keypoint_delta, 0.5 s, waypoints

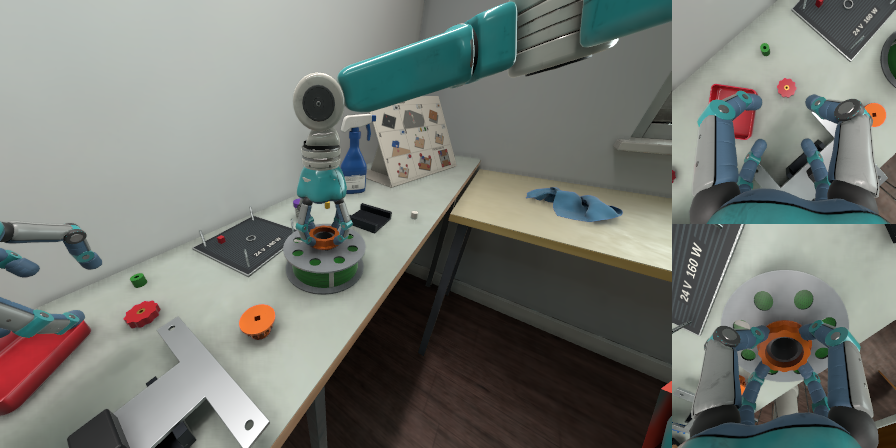R -23 225 357, 0 100 0, 78 0 -63, 48, tips 0 -29 122, 30 0 123, 0 32 122, -31 0 122. L -287 169 158, -10 86 50, 57 -37 74, 65, tips 0 39 123, 40 0 123, 0 -39 123, -39 0 124. Base. Head -32 30. Camera 1238, 0 50 87, 100 0 0

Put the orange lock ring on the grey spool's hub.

R500500501562500510439501492t500527487i463503480m498462479r537503479 L500500500502499504497503498t500500500i500500500m500500500r500500499 B500500500 E501500
